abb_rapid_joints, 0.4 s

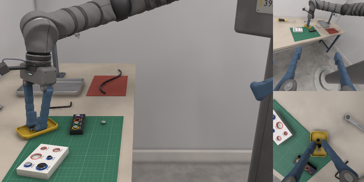R joints 63 44 -66 68 -138 91 -18, 661 -383 23, 17 3 -98, 19 -98 0, 23. L joints 15 41 -7 133 -116 94 -53, 397 109 223, 14 -85 -51, -97 -21 9, 124. Camera 947 347 409, -62 -69 -37, -75 67 0
T_ROB_R: MoveAbsJ [63.0,44.4,-66.5,67.8,-137.7,91.2,-17.9], vmax, fine, tool0;
T_ROB_R: g_MoveTo 22.9;
T_ROB_L: MoveAbsJ [15.1,41.3,-7.3,132.6,-115.9,93.6,-52.6], vmax, fine, tool0;
T_ROB_L: g_MoveTo 124.0;

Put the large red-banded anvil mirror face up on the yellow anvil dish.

T_ROB_R: MoveAbsJ [64.1,45.7,-66.4,70.3,-137.8,92.8,-16.7], vmax, fine, tool0;
T_ROB_R: g_MoveTo 38.9;
